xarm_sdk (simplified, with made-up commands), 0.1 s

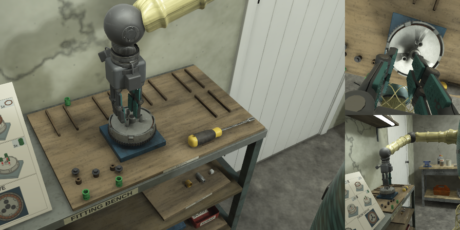R 711 -1 137, 0 0 -100, -17 -99 0, 28. Base. Camera 105 406 747, 56 -52 -65, -64 -77 6
arm.set_servo_cartesian([710.9, -0.8, 137.3, 179.8, -0.2, -9.6])
arm.set_gripper_position(214)
base.move(0.0, 0.0, 0.0)

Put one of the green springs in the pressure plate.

arm.set_servo_cartesian([677.0, 28.8, 125.3, 179.9, -0.2, -11.3])
arm.set_gripper_position(192)
base.move(-0.1, 0.0, 0.0)
